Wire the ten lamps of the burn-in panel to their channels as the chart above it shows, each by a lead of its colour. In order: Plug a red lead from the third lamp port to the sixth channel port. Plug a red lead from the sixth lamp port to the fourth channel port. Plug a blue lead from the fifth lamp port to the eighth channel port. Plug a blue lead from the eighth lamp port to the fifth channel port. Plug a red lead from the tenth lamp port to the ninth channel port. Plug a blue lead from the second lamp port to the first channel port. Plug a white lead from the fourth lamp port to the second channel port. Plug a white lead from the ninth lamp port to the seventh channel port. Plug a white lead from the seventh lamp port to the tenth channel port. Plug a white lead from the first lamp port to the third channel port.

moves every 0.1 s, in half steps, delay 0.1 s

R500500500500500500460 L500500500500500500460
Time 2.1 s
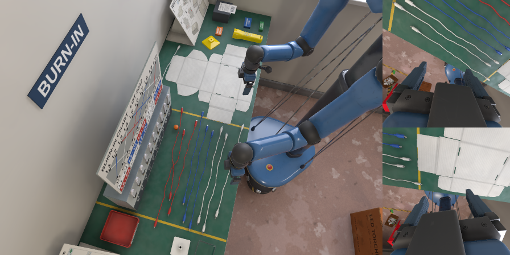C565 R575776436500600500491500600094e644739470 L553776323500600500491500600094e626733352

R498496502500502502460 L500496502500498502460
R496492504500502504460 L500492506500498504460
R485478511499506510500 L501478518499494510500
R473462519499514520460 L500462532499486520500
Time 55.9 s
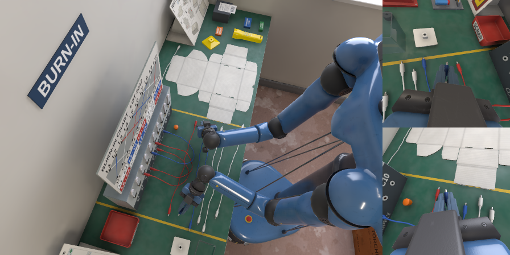C565 R524803396486571569598502518011e610769374 L497806287451571449424494564011e596771279

R466458500500462502500 L482474535506538506500
R468460498500462502500 L482474537506536506500
R468460494500464504500 L484474541508538506500
R466460492500464504500 L485472545508538504500
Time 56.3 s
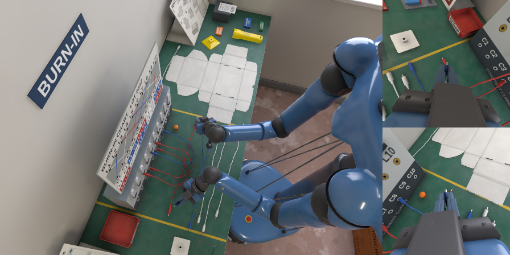C565 R517794395466571562589504545011e613769375 L493800295436570469446488583011e600772277

R465458488500464502500 L487472545508538504500
R465458486498462502500 L487474549508538504500
R465460484498462502500 L487474551508538502500
R465460482498464502500 L487474553510536503500
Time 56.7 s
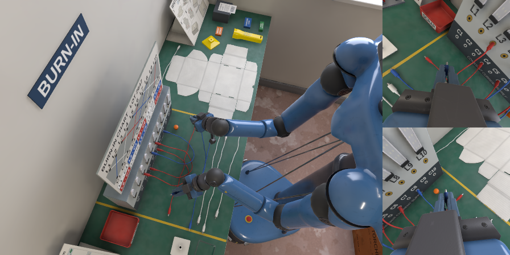C565 R509785392449571549573505568011e613770376 L490795306429570492472482594011e602772276

R463458480498464502500 L487474555510536503500
R463462480498464502500 L489476557508538500500
R463468478498464502500 L491478558508538500500
R465478476498462502500 L495486558510538499500
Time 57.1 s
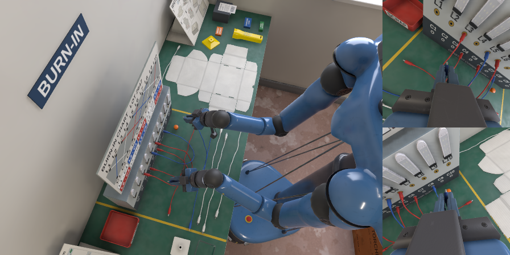C565 R501777387437571532551507585011e610769376 L487789319429569517499475597011e599771277

R469490474498464502500 L495496560510536499500
R469506478498468502500 L489514557508532498500
R467518484498474502500 L481530555506526500500
R462528494498484502500 L465548550504516500500
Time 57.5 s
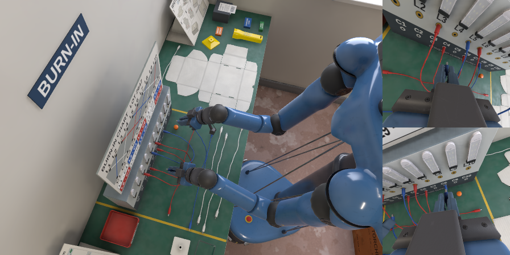C565 R494778382431570515529509595011e608768378 L484792331436567537522470593011e594771279

R458534504500494500500 L453562546
R456538508 L450566543500502500500
R458536508 L452562539
R470526506 L466546536
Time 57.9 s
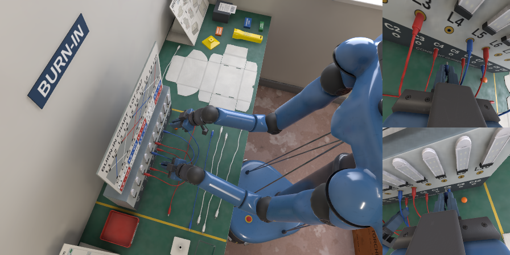C565 R484786383430571513527509596011e602766378 L473806341437567540525469592011e583769284

R480514505 L480526533
R488506503 L489512523
R492500504 L493502512
R494498502 L496498506
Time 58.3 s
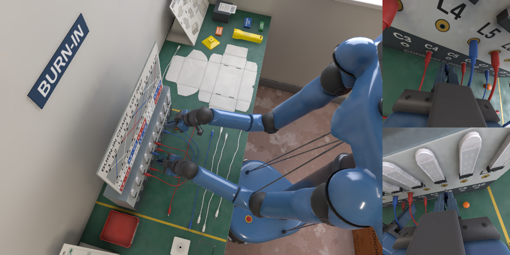C565 R480788384430570513527509596011e599765378 L470809346437567540525469592011e578767287

R494498502 L496500504
hold
R500500500 L498500500
hold
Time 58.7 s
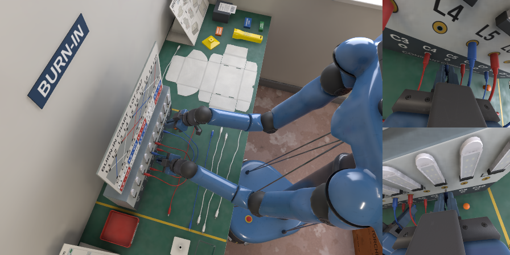C565 R480788385430570513527509596011e598765378 L469810346437567540525469592011e578767288

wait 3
R498500500 L498498500
R494500500 L496498502
R488500501 L488498503
R482500505 L482500507
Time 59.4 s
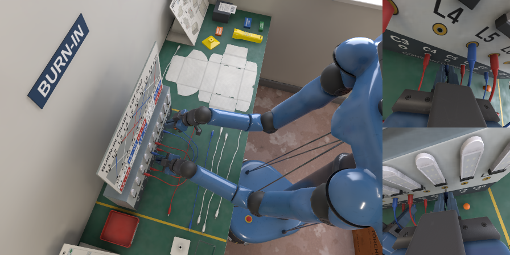C565 R479788384430570513527509596011e597764378 L468809347437567540525469592011e576766288

R478498507 L478500507
R476498507 L475500509500500500500
R476498507 L475500509
R476498507 L476500507
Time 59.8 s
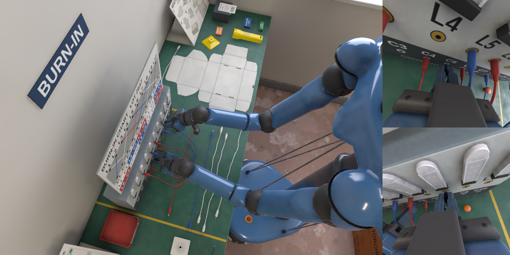C565 R477788385431572513527509596011e594763378 L466809347439568539525469592011e573765290

L480500507
R484500505
L482498505
hold
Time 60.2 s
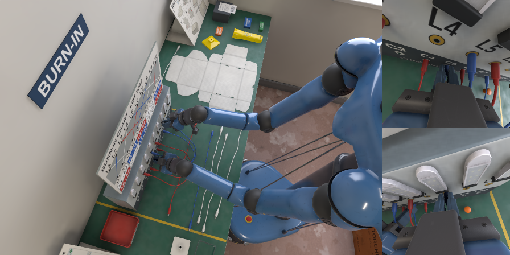C565 R476788385431572513527509596011e593763379 L465809348439569539525469592011e572765290

R490500503 L488498503
R496498502 L494498502
R502498500 L500498500
R506498498 L506498498
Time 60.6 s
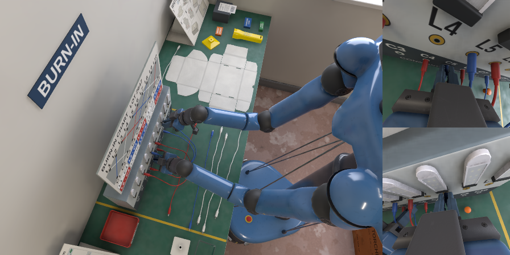C565 R476788385431571513527509596011e595763379 L465810348439568540525469592011e574765290

R506498498500500502500
hold
hold
R502498500 L502498498
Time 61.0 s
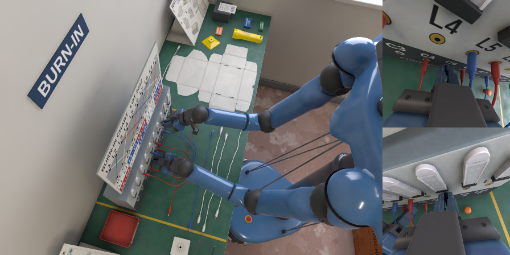C565 R476788385430570513526509596011e595764379 L465810348438567540525469592011e574766289

R500498500500500500511 L500498500500500500511
R500498500 L500498500
R500498500 L500498500
hold
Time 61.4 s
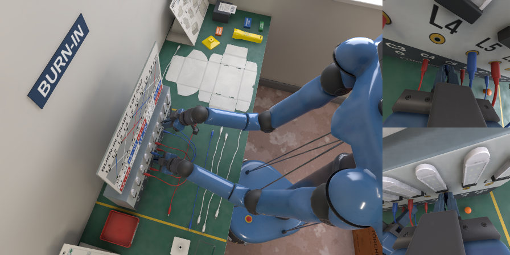C565 R476788385430570512526509596011e595764379 L465810348438567540525469592011e574765289

hold
hold
hold
R500500500
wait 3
R504496498 L506492496
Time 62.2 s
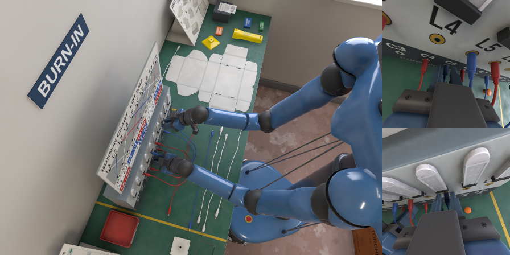C565 R476788385430570513526509596022e595764379 L465809348438567540525469592022e574765289

R510490499 L515484491
R522478495 L531464478
R532468494 L550446467
R540460492 L562432459
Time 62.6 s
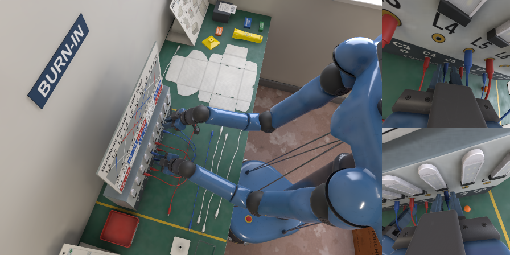C565 R479785385430570512526509596022e598765378 L470804344438567540525469592022e581768286

R542458492500502500500 L565430453500498500500
R544466500500508498500 L553440449498492500500
R544476508502516498500 L537458446496484500500
R543488518502526500500 L521478443494474500500
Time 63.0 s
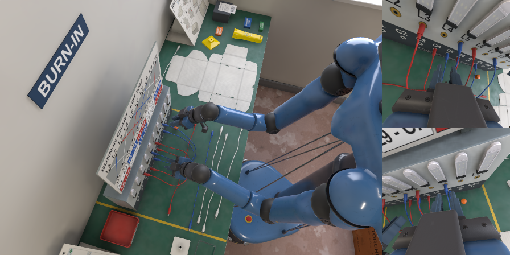C565 R489777384431571516530509595022e603767378 L483790334436568536521470593022e592771280

R543494524502534500500 L507492440492466502500
R545498526502536498500 L503498440492462502500
R547500527502538498500 L501500440492462500500
R547502527502538498500 L503500440490462499500
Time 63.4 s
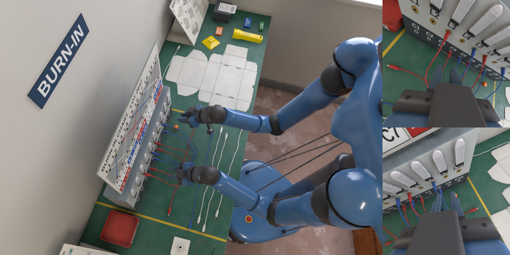C565 R498776390437571533553507585022e608768376 L485788321429569515497475597022e596771279

R545500524502538498500 L503498442490462499500
R543498522502538498500 L503500444492462498500
R543500522502538498500 L501500446492464498500
R537500520502538496500 L501500450490464497500
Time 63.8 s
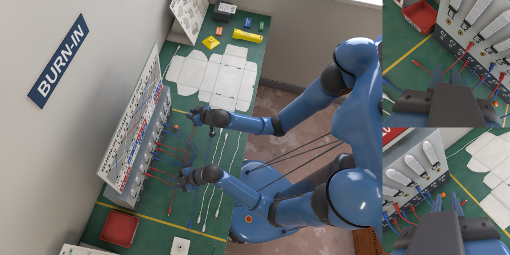C565 R508776395450571550575506566022e609768375 L486788308429570491469481593022e596771279

R527502520502538496500 L499500452490462497500
R517508521500538498500 L494504456492462496500
R513520521500536498500 L492512460492462494500
R509540519502536496500 L492528464492462494500
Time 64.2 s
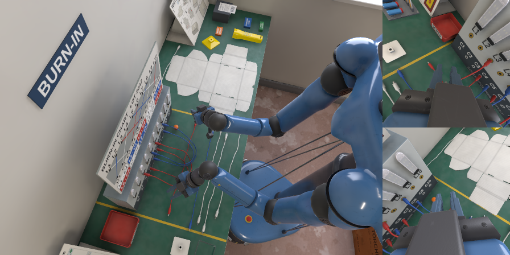C565 R514777400468571563591504542022e604767374 L486789298437571467444488582022e590770282

R507562514500538496500 L492540466492462494500
R505574510500538498500 L494548470492462494500
R506580508500536498500 L496550472494464494500
R504582504500534498500 L495552476496466494500
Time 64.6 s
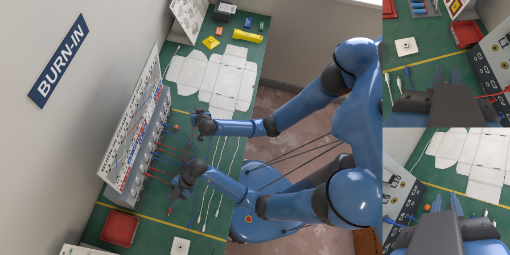C565 R515791403489571570599502514022e598765374 L484798291453571447422495563022e581768286

R504580502500532498500 L497550482496468494500
R502566500498522498500 L499542488496476496500
R502550498498512500500 L500532494498486498500
R502528498 L502518498
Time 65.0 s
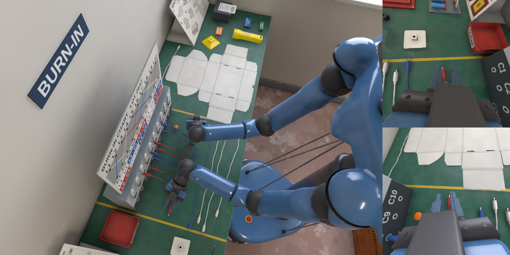C565 R515807404505571571600500494022e592762373 L484809287468571437411500545022e574765289

R502510498
R500502498500500500500 L502500500
R500500500
hold
